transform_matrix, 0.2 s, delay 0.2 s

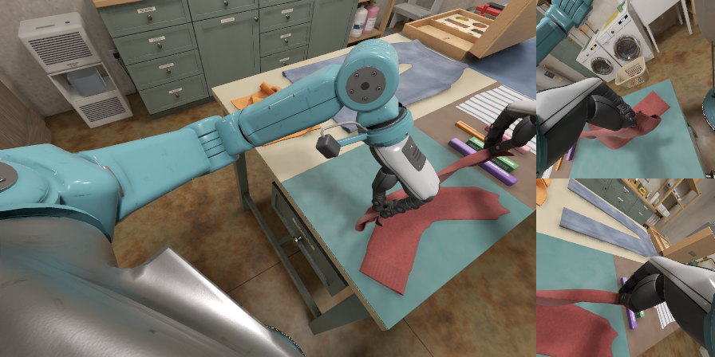R 694 -141 941, 0 0 -100, 90 43 0, 0, tips 12 44 121, 17 55 124, 4 55 124. L 427 -8 942, 0 0 -100, -2 100 0, 0, tips 15 -38 126, 21 -51 126, 3 -47 124. Base. Camera 156 43 1285, 49 34 -80, 58 -82 0
right matrix: -0.432 0.902 0.003 0.694 0.902 0.432 0.000 -0.141 -0.001 0.003 -1.000 0.941; gripper: 0.000; thumb: 0.012 0.044 0.121; index: 0.017 0.055 0.124; middle: 0.004 0.055 0.124
left matrix: -1.000 -0.016 -0.002 0.427 -0.016 1.000 -0.004 -0.008 0.002 -0.004 -1.000 0.942; gripper: 0.000; thumb: 0.015 -0.038 0.126; index: 0.021 -0.051 0.126; middle: 0.003 -0.047 0.124
base: 0.000 0.000 0.000

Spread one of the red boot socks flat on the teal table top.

right matrix: -0.431 0.903 0.002 0.673 0.903 0.431 0.000 -0.183 -0.001 0.002 -1.000 0.892; thumb: 0.019 0.066 0.110; index: 0.019 0.037 0.116; middle: 0.005 0.048 0.121
left matrix: -1.000 -0.015 -0.003 0.405 -0.015 1.000 -0.003 -0.049 0.003 -0.003 -1.000 0.892; thumb: 0.019 -0.074 0.109; index: 0.019 -0.028 0.115; middle: 0.005 -0.038 0.120
